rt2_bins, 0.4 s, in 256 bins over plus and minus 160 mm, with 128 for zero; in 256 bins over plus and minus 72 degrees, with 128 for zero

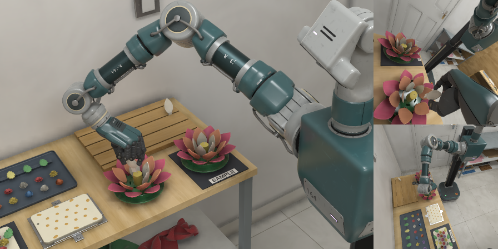R 370 -454 125, -3 7 -100, -79 61 6, 15, tips 15 26 124, 16 67 125, 7 45 64, -10 42 58, -22 41 52. Base. Camera 659 681 1035, -30 -76 -57, -91 40 -5

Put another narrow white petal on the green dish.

0 128 127 125 127 128 128 255 128 128 128 128 128 128 128 128 128 128 128 128 128 128 128 128 128 128
